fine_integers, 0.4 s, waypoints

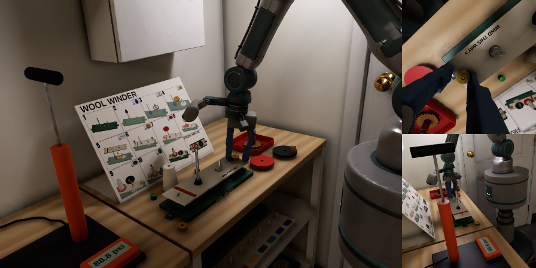R 482 144 61, 11 8 -99, 78 62 13, 34. Base. Camera -129 870 517, 66 -65 -37, -71 -70 -6
48179,14399,6056,13344,27699,1767,3404,0,0,0

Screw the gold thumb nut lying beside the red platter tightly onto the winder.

48322,14538,6456,13463,27662,1692,3405,104,6,-1
